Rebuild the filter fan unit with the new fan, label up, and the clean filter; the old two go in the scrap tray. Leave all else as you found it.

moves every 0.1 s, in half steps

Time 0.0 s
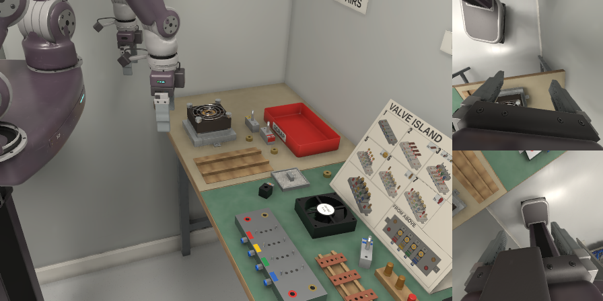C533 R469625479500600499501499400094e434516448 L425642594500600500499500600094e415524562

R498498497 L499498498500500500460
R492498476500510500500 L507498480500504500460
R483498443500524500500 L519498451500512500460
R474498417500534500500 L530498423500518500500
R472498404500538500500 L539496404500524500500
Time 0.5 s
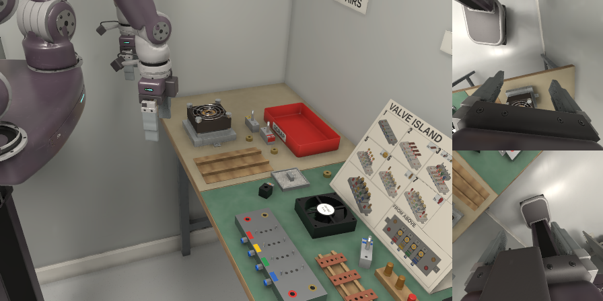C533 R465625466500600499482499402094e432513442 L430642583499600500510500600088e418521558

R469498401500540500500 L545496395499526498500
R469498401500540500500 L546498394499526498460
R469498404500540500500 L546500397499526498476
R469500404498540501500 L546500397499526498500
R471498403497542500500 L542498405499524498500
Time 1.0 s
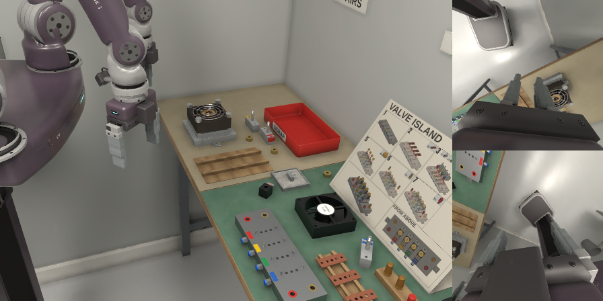C533 R456625440500600501446500416094e427507428 L443642555500600501534499594030e429518543

R469498401497542500500 L534498418499520498500
R469498401498540501500 L521498445499514498500
R469498401498540501500 L509498476
R469498404497540500500e474496457
R469500404497540500500e475498459
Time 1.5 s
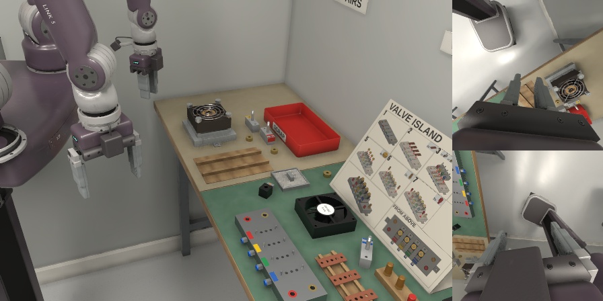C533 R449625414500600501418501442094e420505415 L447642546500600500542499591030e434517536

R468500402497542500500e482498461
R468498399496542501500e486498461 L499498498
R470500398497540502500e489500461
R471500400498540501500
R470500405497540500500
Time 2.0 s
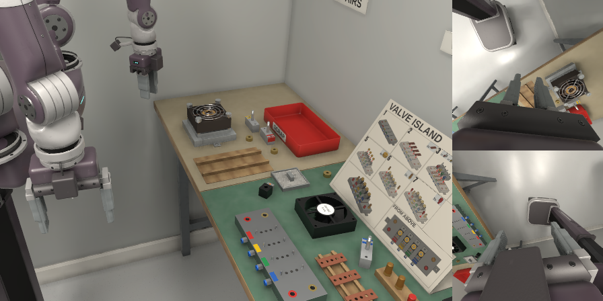C533 R441625388501600502402501478094e416505404 L447642545500600500542500591030e433517535

R472498411496536501500
R478498437497524502500
R489500471497510502500
R497500492
hold
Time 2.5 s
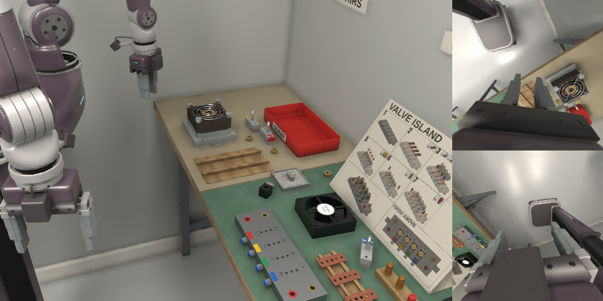C533 R437625377500600500400500493094e415506398 L447642545500600500542500591030e433517535

hold
hold
hold
R499498498
hold
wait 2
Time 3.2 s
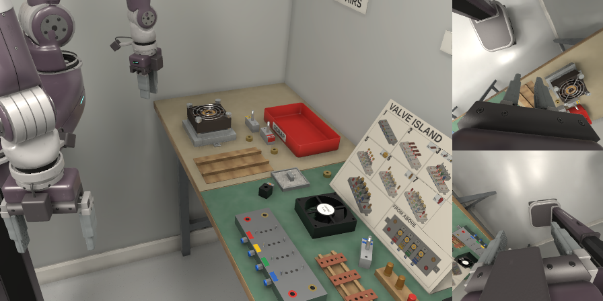C533 R437625377500600500400500493094e415506398 L447642545500600500542500591030e433517535

B501505500
B505515500
B508523501
L503502510498500501500 B507522501
hold
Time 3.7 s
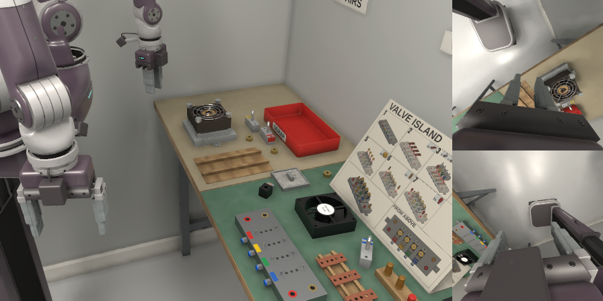C533 R440625387500600500400500492094e418505407 L450642555500600500541500591030e436517544

L498498497
hold
hold
hold
hold
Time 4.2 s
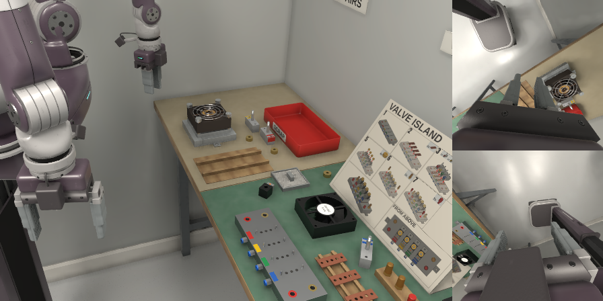C533 R439625384500600500400500492094e418506407 L449641553500600501541499591030e436517544

hold
hold
hold
hold
L523506515
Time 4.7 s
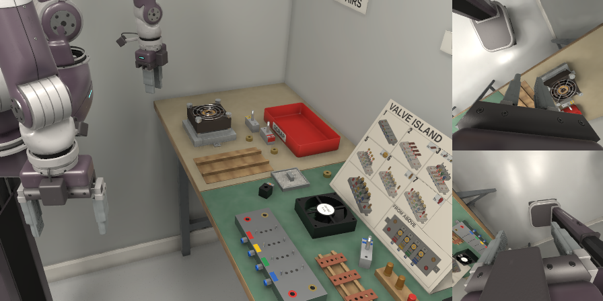C533 R440625385500600500400500492094e418506407 L450642554500600500541500591030e436517544

L553518538
L575526554
L585528562
L586532563
L584536560
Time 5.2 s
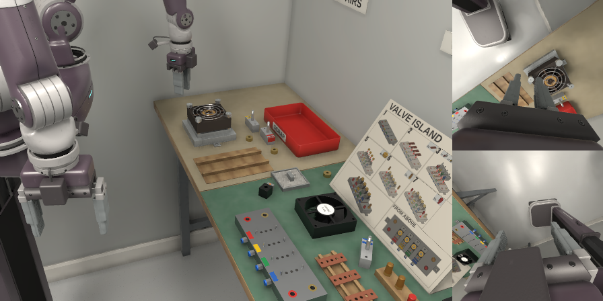C533 R440625386500600500400500492094e418506407 L471650570499600500541501591030e447528552

L581540557
L577544555
L567548547
L553544538
L528524521
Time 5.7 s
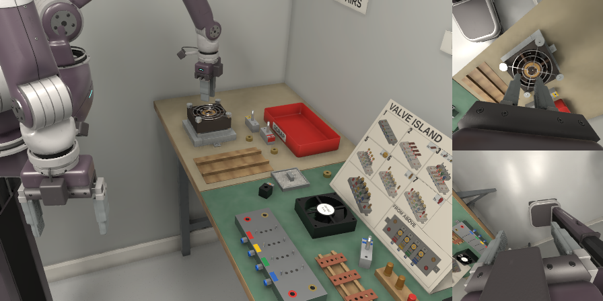C533 R440625386500600500400500492094e418506407 L490662583499600500541501591030e458547559

hold
L499498498
hold
L499498498
hold
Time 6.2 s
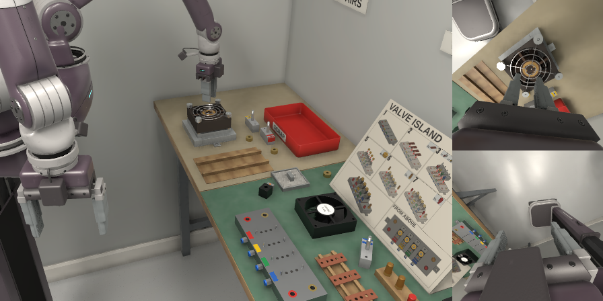C533 R440625385500600500400500492094e418506407 L490663583500600500541500591030e458548560

hold
hold
hold
hold
hold
L502500509500524500500
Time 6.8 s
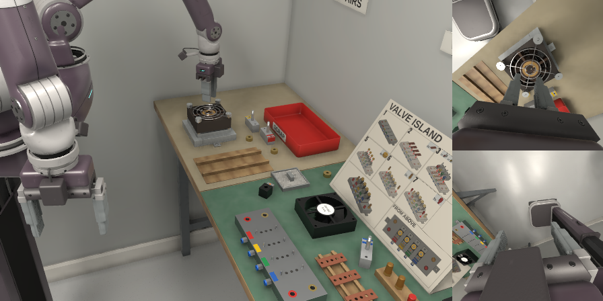C533 R440625385500600500400500492094e418506407 L490663583500600500541500591030e458548560

L507504520500554500500
L510510530500582500500
L511512539500602500500
L512512541502614499500
L512512541502616499500
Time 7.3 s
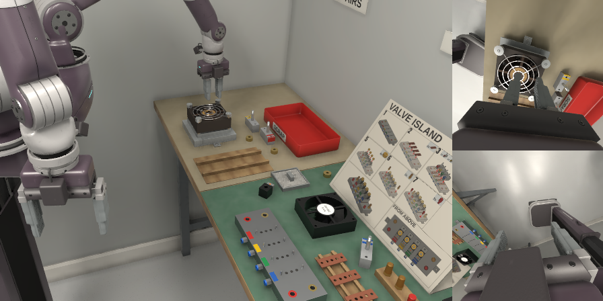C533 R440625385500600500400500492094e418506407 L493666592500600500594500533030e458555564

L514512542502614499500
L514512539500610500500
L511508532502592499500
L507506522502566499500
L503500510502534499500
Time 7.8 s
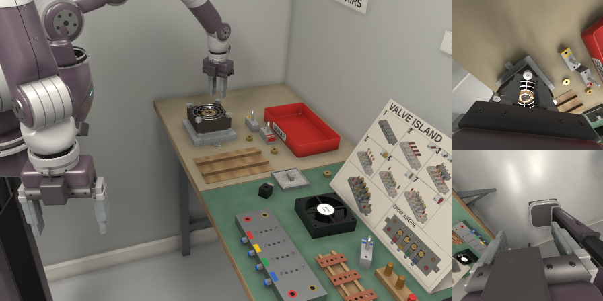C533 R440625386500600500400500492094e418506407 L497669601500600500584500446030e459564569

L498498501
hold
L499498498500500500500
L499498498
hold
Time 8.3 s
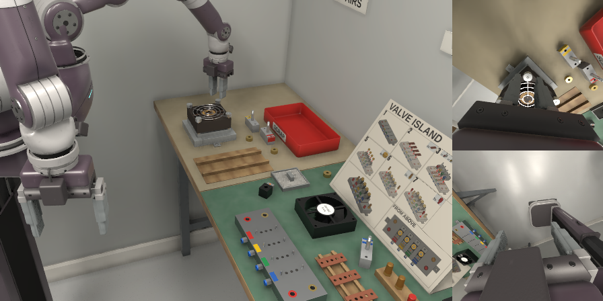C533 R440625385500600500400500492094e418506407 L497669602500600500581500442030e459564569

hold
hold
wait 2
L496496498
hold
hold
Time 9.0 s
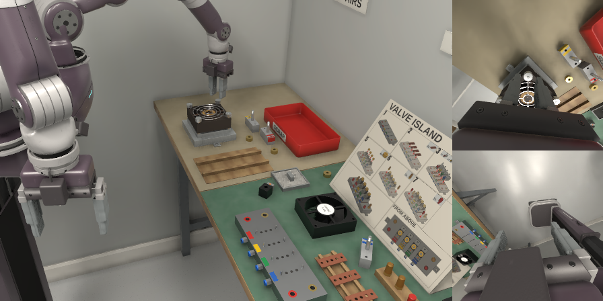C533 R440625385500600500400500492094e418506407 L497669602500600500581500442030e459564569

L499510498
L500522500
L500526500
L497522500
L496512498
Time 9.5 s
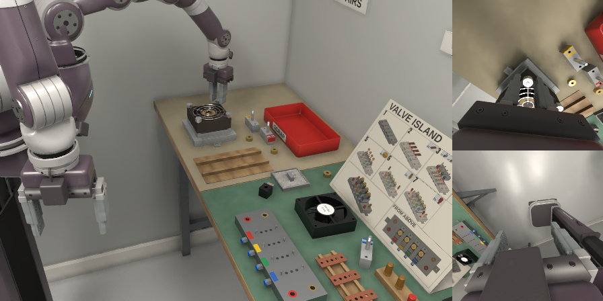C533 R440625386500600500400500492094e418506407 L497675602500600500581500442030e459569569

hold
hold
hold
L499498498500500500470
hold
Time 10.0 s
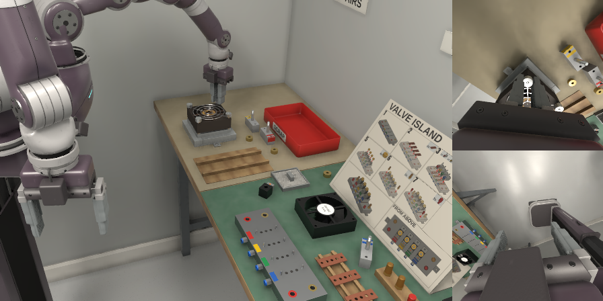C533 R440625385500600500400500492094e418506407 L497675602500600500581500442018e459569569

hold
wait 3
L497498500500450500500
L497498500500400500500
L497498500500384500500
L497498500500382500500
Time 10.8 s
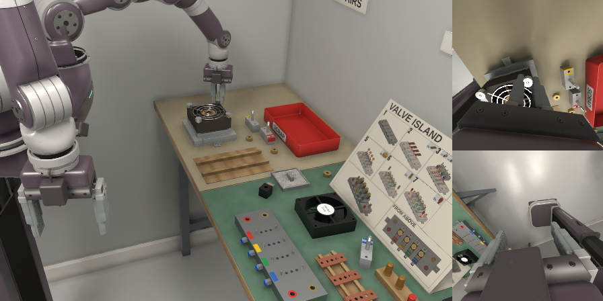C533 R440625385500600500400500492094e418506407 L497675602500600500600500497018e459569569

L496498501500382500500
L496498501500384500500
L496498501500384500500
L494498499500384500500
L494498499500384500500
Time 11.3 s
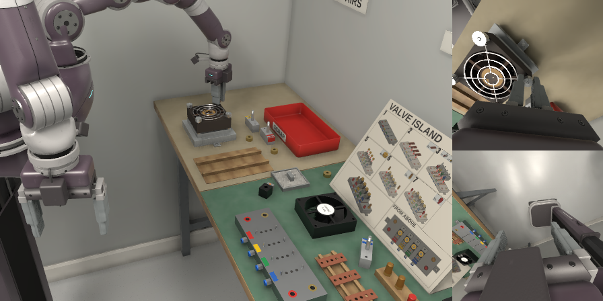C533 R440625385500600500400500492094e418506407 L498675602500600500546500589018e459569569

L494498499500384500500
L493498498500384500500
L493498498500382500500
L493498498498384501500
L493498498497384500500
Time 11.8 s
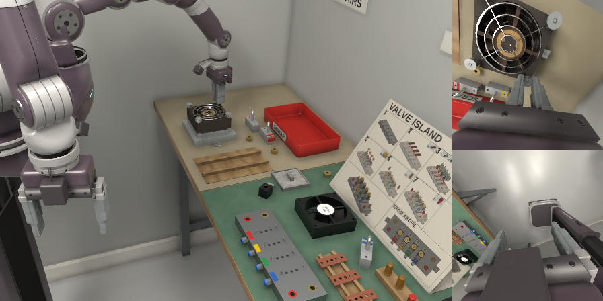C533 R440625386500600500400500492094e418506407 L497675602500600501441500581018e459569569

L493498498499382498500
L495496496500384500500
L495496496497384500500
L495496496497384500500
L495496496500384500500
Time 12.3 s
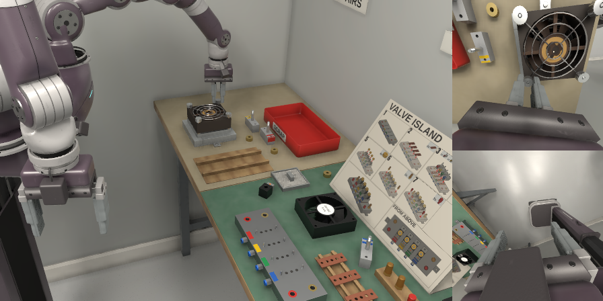C533 R440625386500600500400500492094e418506407 L497675602500600500402500482018e459569569

L496494495500384500500
L496494495500384500500
L498494497500382500500
L498492497499382498500
L498492497499384498500
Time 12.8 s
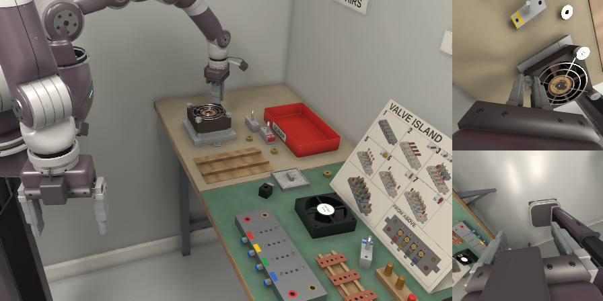C533 R440625386500600500400500492094e418506407 L497675602500600500473500404018e459569569

L498492497500384500500
L499492498500392500500
L499492498500432500500
hold
hold
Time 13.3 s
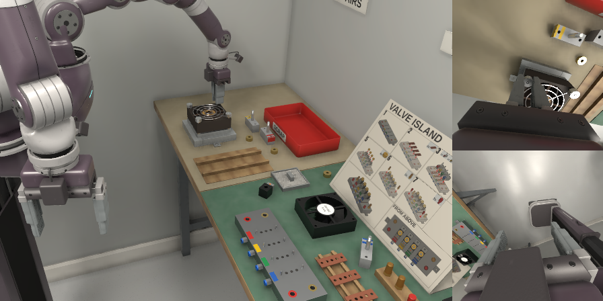C533 R440625386500600500400500492094e418506407 L497675602500600500545500411018e459569569

hold
L499492498502550499510
L499494498502598499508
L495498496500614500500
L496500498500616500500
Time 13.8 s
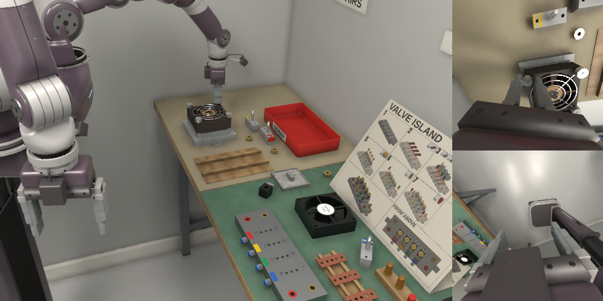C533 R440625385500600500400500492094e418506407 L497674602501600500488500401026e459569569

L499500498501618502500
L499500498501618502500
L497498500500616500500
L496498498500616500500
L498498497500618500500
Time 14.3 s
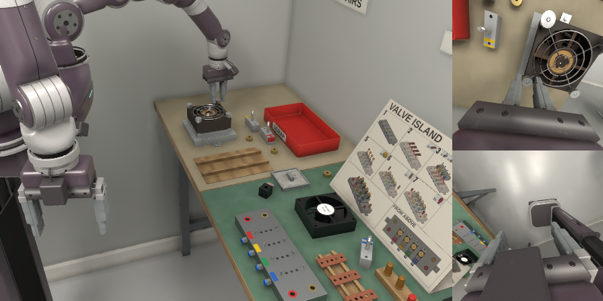C533 R440625385500600500400500492094e418506407 L497674602501600500406501467026e459569569

L499498498501616502500
Re498500501 L497498500501616502500e505498504
L499498498500616500500
L499498498500616500500
L497498500500616500500
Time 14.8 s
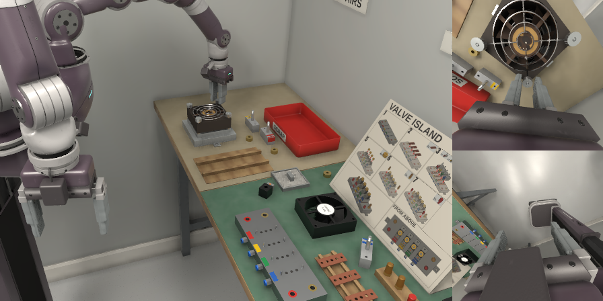C533 R440625385500600500400500492094e418506407 L497675602500600500429500570026e459569569

L497498500501618502500
L499498498501616502500
L499498498500616500500
L499498498500616500500
L497498500502616499500
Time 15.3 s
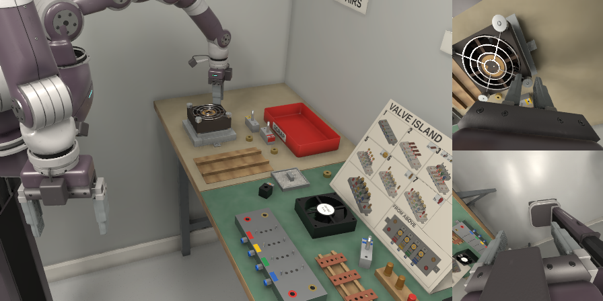C533 R440625385500600500400500492094e418506407 L497675602500600500532500595026e459569569

L497498500502616499500
L498498497500618500500
L499498498501616502500
L499498498501616502500
L499498498500618500500
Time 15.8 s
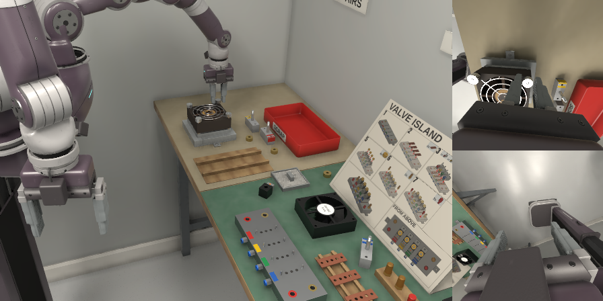C533 R440625385500600500400500492094e418506407 L497675602500600500599500513026e459570569

L497498500500616500500
L497498500502598499474
L499498498502518499500
L499496498500430500500
L499496498499390498500
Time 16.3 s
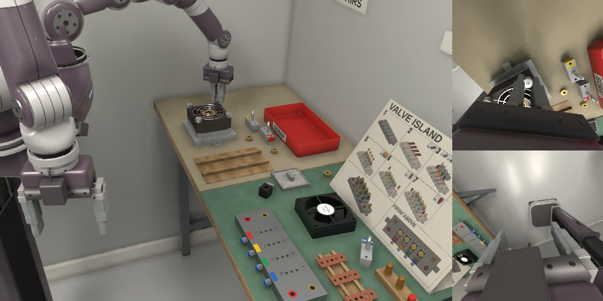C533 R440625385500600500400500492094e418506407 L497675602500600500597500475017e459570569

L497496500499384498500
L497496500500382500500
L497496500500382500500
L497496500500382500500
L497496500499384498500
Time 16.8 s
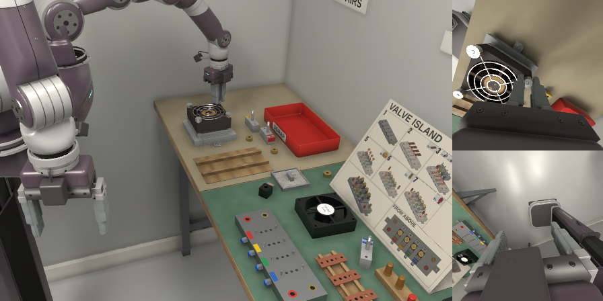C533 R440625385500600500400500492094e418506407 L497675602500600500564500577017e459570569

L497496500499384498500
L497496500500384500500
L497496500500384500500
L498496497500384500500
L496496498499384498500
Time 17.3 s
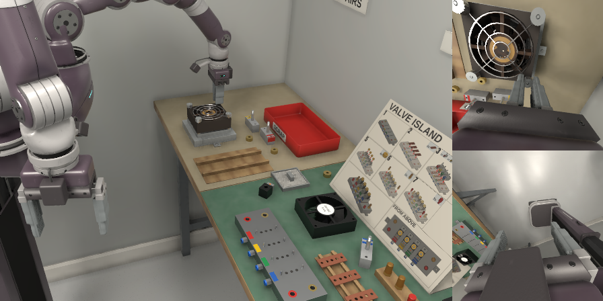C533 R440625385500600500400500492094e418506407 L497675602500600500460500592017e459570569

L496496498499384498500
L496496498499384498500
L496496498499382498500
L498496497499384498500
L499494498499384498500
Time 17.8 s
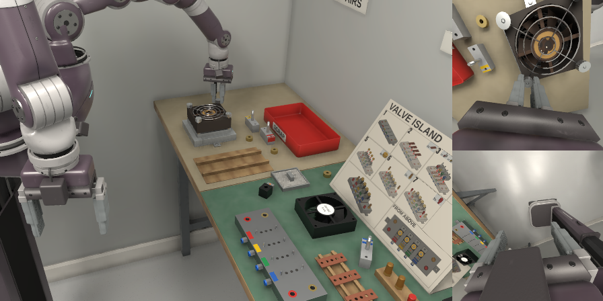C533 R440625386500600500400500492094e418506407 L497675602500600500400500504017e459569569

L499494498499384498500
L499494498499384498500
L499492498499382498500
L499492498500384500500
L497492500500384500500
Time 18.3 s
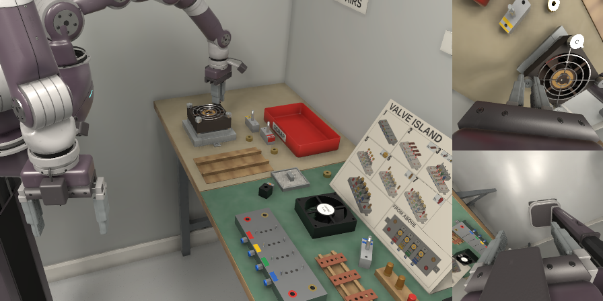C533 R440625386500600500400500492094e418506407 L497675602500600500452500412017e459570569

L499492498500384500500
L499490498500384500500
L499490498502390499500
L499490498502432499500
hold
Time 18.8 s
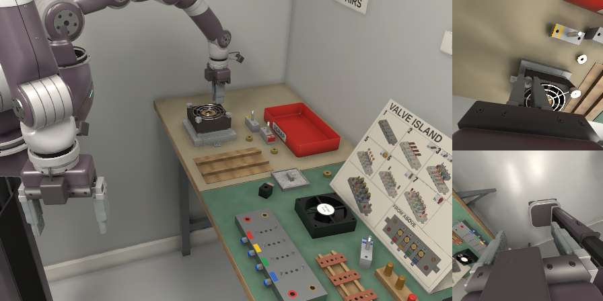C533 R440625386500600500400500492094e418506407 L497675602500600500544500410017e459570569

hold
L497490500502500499500
L497492500502508499510
L499492498500550500508
L499492498500594500500
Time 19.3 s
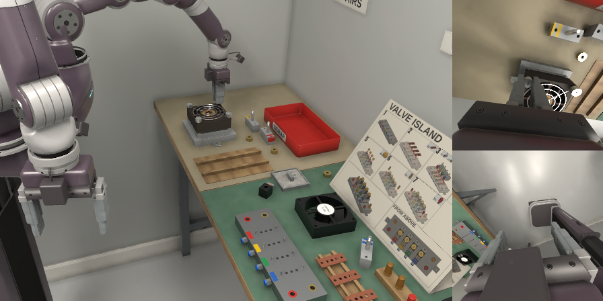C533 R440625386500600500400500492094e418506407 L497675602500600500530500405017e459570569

L499492498502612499500
L499492498502616499500
Re500500500 L499492498500616500500e502492503
L496494498500616500500
L495502496500616500500
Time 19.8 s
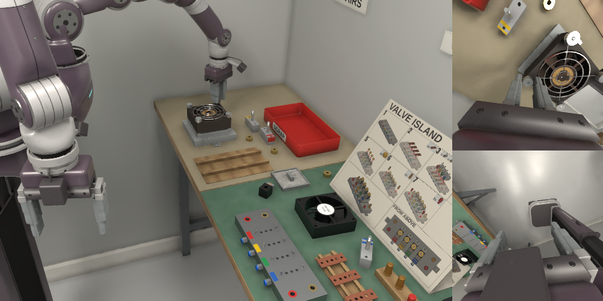C533 R440625385500600500400500492094e418506407 L497674602500600500429500430025e459569569

L498500497500616500500
L498498497500618500500
L496498498500616500500
L497498500501616502500
L497498500501616502500
